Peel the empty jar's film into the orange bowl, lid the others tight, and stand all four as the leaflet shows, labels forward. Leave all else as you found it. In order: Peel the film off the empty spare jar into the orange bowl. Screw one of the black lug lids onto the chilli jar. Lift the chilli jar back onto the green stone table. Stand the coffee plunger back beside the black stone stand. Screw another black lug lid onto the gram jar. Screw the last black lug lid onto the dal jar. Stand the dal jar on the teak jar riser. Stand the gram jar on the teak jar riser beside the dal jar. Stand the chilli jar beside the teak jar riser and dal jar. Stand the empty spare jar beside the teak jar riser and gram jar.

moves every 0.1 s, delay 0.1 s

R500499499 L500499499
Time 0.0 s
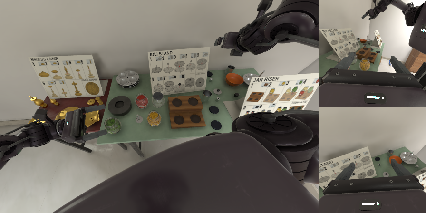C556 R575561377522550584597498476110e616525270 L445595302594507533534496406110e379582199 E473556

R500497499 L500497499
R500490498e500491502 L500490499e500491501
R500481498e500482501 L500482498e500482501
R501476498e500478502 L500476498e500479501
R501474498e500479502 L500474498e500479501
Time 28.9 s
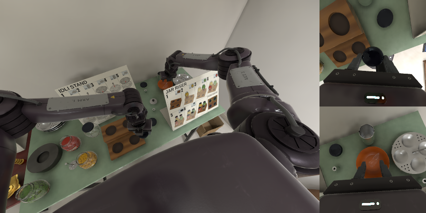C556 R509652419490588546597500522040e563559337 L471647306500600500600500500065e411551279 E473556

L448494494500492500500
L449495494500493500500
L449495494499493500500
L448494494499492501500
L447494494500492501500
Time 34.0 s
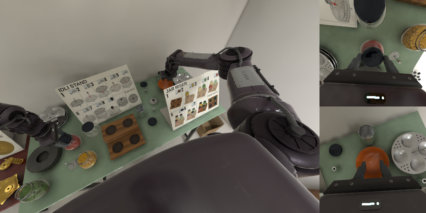C556 R510651420490588546597500522040e564559337 L366651296500600500553500415065e374544231 E473556

L500503498500520500500
L500503497500519500500
L500503497500519500500
L500503497500518500500
L500503498500512500500
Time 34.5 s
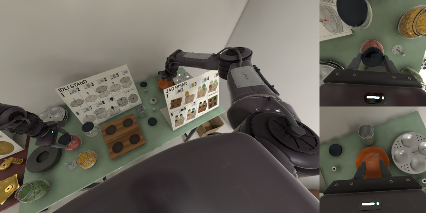C556 R510651420490588546597500522040e564559337 L366651296500600501522501402065e374543231 E473556

hold
hold
L500503498500485500500
L500503498500471500500
L500503498500466500500
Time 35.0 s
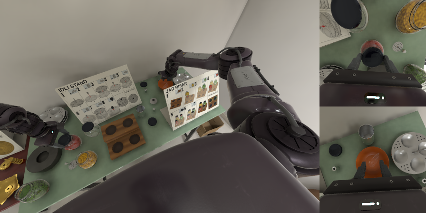C556 R510651420490588546597500522040e564559337 L366651296500600500520500402065e374543232 E473556

L500503498501468500500
L500501498500480500500
L500499498500492500500
L500497498
L500496498
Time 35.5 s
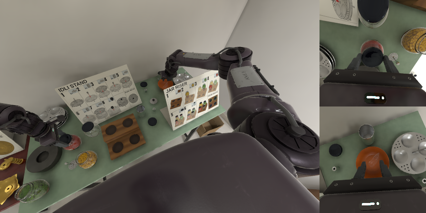C556 R510651420490588546597500522040e564559337 L367651296500600500559500420065e374545230 E473556

L500495499
L501494499
L501494499
L500493499
L500489499
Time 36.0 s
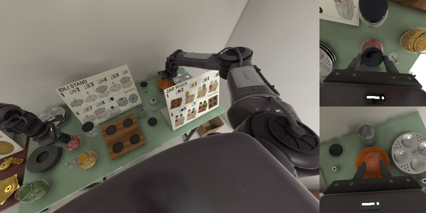C556 R510651420490588546597500522040e564558337 L367649296500600500560500420065e374544229 E473556

L501486499
L501490499
hold
hold
hold
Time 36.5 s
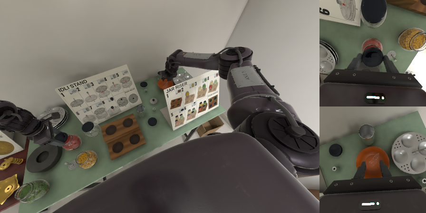C556 R510651420490588546597500522040e564558337 L367644296500600500560500420065e374543228 E473556

hold
L501496499500486500500
L501492499500471500500
L500491499500464500500e500499501
L500493499500461500500
L501494499500460500500
